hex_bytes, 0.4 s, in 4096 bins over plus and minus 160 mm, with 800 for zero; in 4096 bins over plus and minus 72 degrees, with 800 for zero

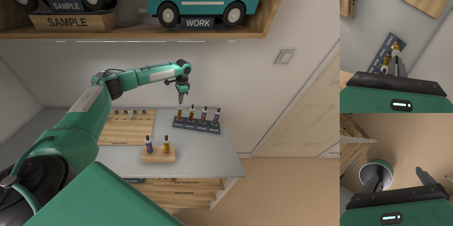R 551 511 6, 0 100 0, 86 0 -51, 110. L 66 471 650, 0 100 0, -21 0 98, 7. Base. Head 31 41. Camera 656, 0 66 75, 100 0 0

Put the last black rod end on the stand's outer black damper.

8008008008008008000008007FB843800800800FFF800800800800800
